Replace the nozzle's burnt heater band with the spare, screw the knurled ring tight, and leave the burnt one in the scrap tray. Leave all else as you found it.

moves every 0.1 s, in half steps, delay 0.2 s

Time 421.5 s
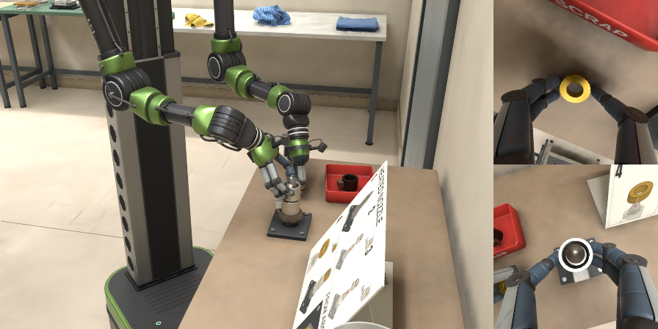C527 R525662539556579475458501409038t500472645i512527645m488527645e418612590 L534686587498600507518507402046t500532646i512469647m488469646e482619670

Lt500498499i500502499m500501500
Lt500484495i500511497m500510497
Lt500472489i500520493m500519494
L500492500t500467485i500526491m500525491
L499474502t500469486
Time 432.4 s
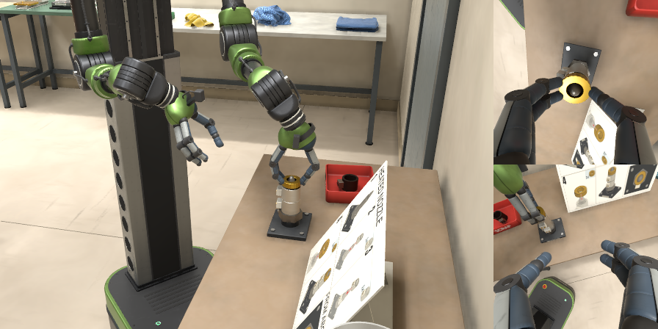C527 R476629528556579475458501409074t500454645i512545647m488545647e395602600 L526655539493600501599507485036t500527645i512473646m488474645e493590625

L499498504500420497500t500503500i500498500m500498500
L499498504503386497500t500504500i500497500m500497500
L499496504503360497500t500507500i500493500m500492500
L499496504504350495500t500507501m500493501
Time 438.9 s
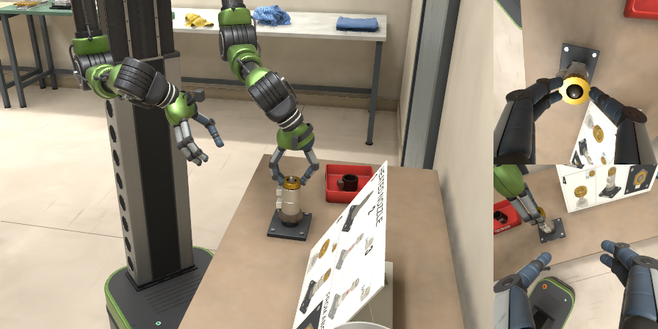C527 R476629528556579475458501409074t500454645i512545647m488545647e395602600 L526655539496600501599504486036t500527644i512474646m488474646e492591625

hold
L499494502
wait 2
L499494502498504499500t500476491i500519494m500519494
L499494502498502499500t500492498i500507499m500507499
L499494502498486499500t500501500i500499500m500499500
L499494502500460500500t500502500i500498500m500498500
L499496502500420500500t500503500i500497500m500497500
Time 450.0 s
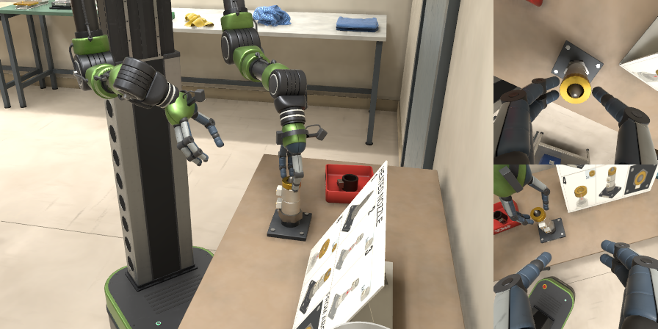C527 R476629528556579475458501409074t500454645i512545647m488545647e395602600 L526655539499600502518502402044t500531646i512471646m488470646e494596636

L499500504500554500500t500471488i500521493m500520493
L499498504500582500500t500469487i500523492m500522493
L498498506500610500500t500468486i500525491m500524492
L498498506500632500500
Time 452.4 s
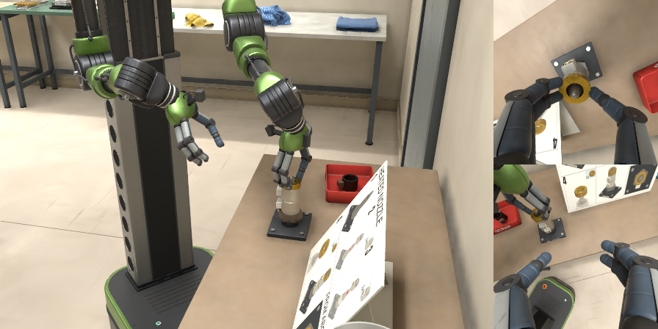C527 R477629528556579475458501409074t500454645i512545647m488545647e395602600 L526656539496600498581505559036t500528644i512474646m488475646e495582613

L497496503500592497500
L497496503498580499500
L499496504498566499500
L499496507498554499500
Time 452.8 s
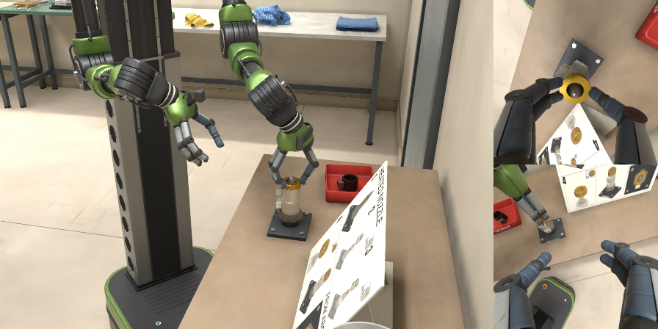C527 R476629528556579475458501409074t500454645i512545647m488545647e395602600 L526656538496600500599504515036t500527644i512474646m488475645e493587619

L499496507498536499500t500470488i500526491m500520493
L501496508498522499500
hold
hold
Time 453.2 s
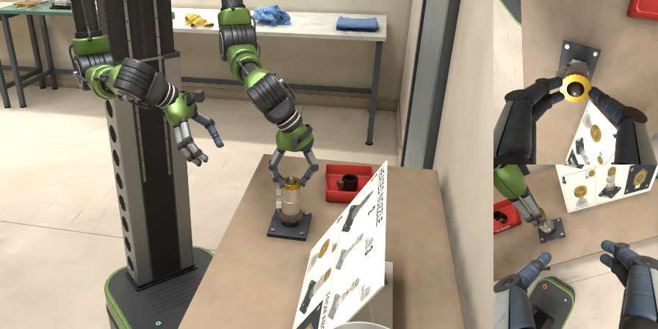C527 R476630528556579475458501409074t500454645i512545647m488545647e395602600 L526656538497600500599503488035t500527644i512473646m488477645e492591625

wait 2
Lt500485495i500514496m500510497
L500494510t500501500i500501500m500501500
Lt500501500i500499500m500499500
L501490508t500502500i500498500m500498500
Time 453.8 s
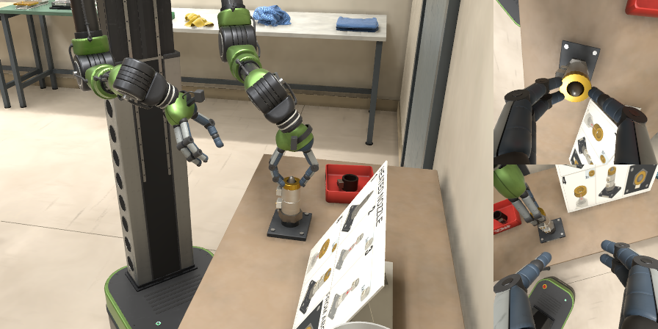C527 R476630528556579475458501409074t500454645i512545647m488545647e395602600 L526656538497600500599503487037t500528644i512472646m488476646e492591625

L502476507t500502500i500496500m500497500
L501456508t500507500i500492500m500491500
L495428522t500517501i500485500m500480500
L487406541t500524501i500478500m500475500
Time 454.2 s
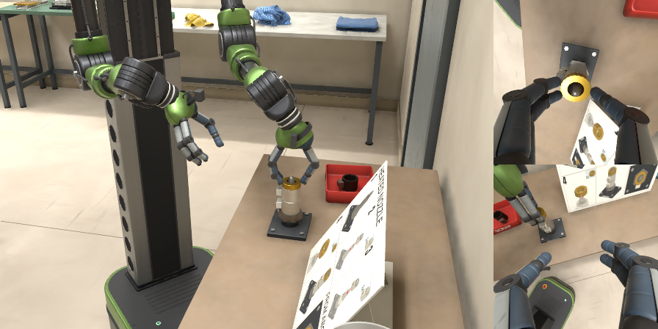C527 R476629529556579475458501409074t500454645i512545647m488545647e395602600 L526654539497600500599503486043t500531644i512469646m488472646e492591626

L475396571t500522501i500478500m500477500
L467400597
L462406612
L462416612
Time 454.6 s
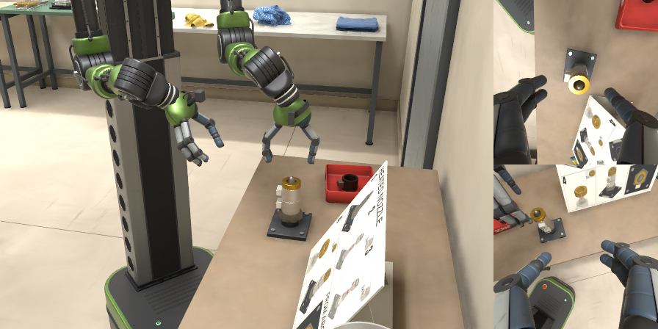C527 R476630528556579475458501409074t500454645i512545647m488545647e395602600 L524638547497600499599503485095t500557646i512445647m488445647e490595634

L468430593
L475448571
L486468543
hold
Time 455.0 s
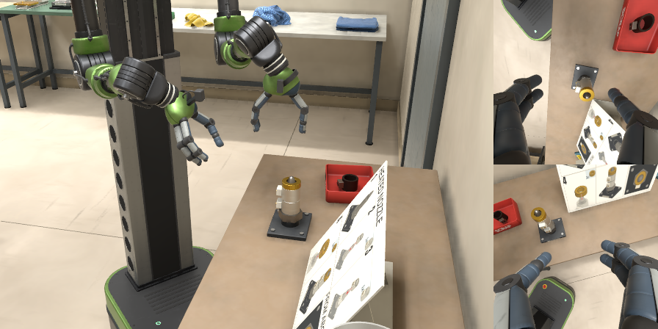C527 R476629529556579475458501409074t500454645i512545647m488545647e395602600 L519627561497600499599502485099t500559646i512442647m488443646e487599644

hold
hold
hold
hold
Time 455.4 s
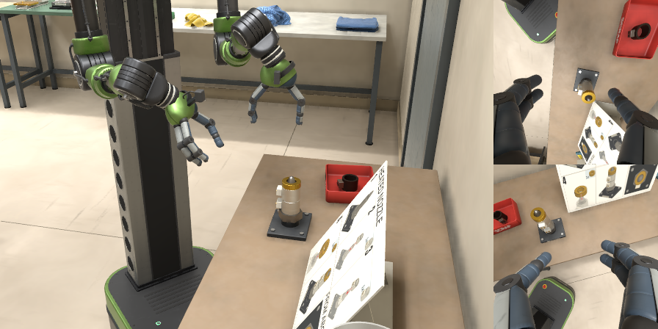C527 R476629528556579475458501409074t500454645i512545647m488545647e395602600 L518625565497600500599503485099t500559646i512442647m488443646e487600647

hold
hold
L500502503
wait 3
L497498503
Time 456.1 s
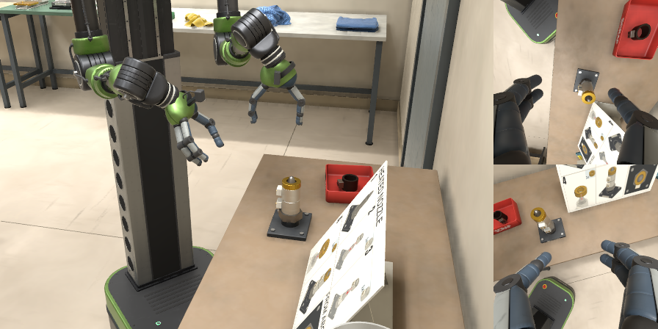C527 R476629528556579475458501409074t500454645i512545647m488545647e395602600 L518625565497600500599503485099t500559646i512442647m488443646e487600647

hold
hold
hold
hold
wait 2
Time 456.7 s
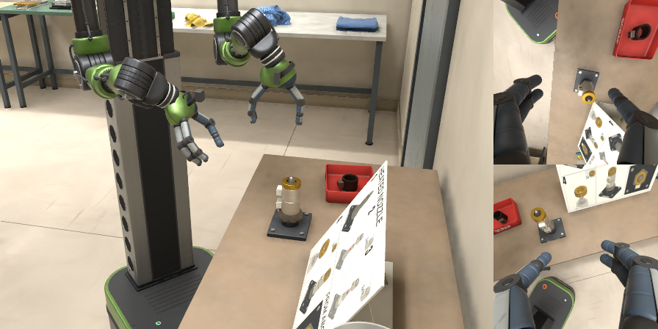C527 R476629528556579475458501409074t500454645i512545647m488545647e395602600 L517625565497600500599503485099t500559646i512442647m488443646e487600647

hold
hold
hold
hold
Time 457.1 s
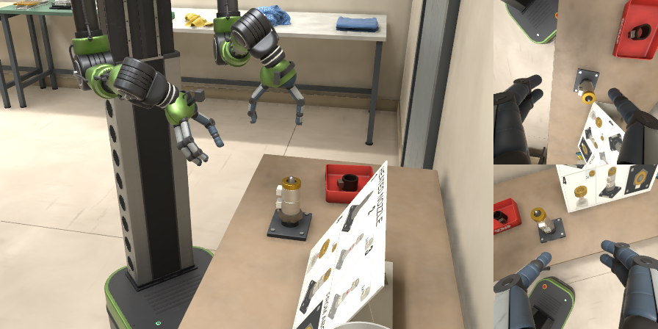C527 R476629528556579475458501409074t500454645i512545647m488545647e395602600 L517625565497600500599503485099t500559646i512442647m488443646e487600647

hold
hold
hold
hold
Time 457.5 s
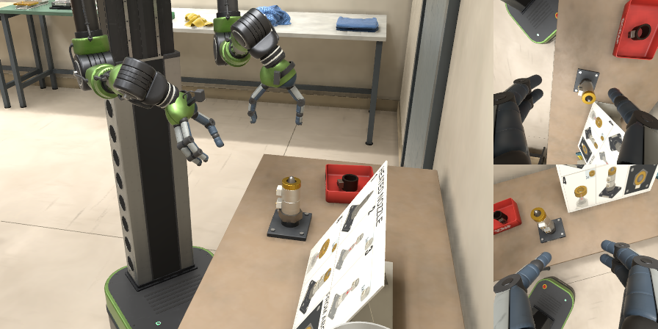C527 R476629528556579475458501409074t500454645i512545647m488545647e395602600 L517625565497600500599503485099t500559646i512442647m488443646e487600647

done
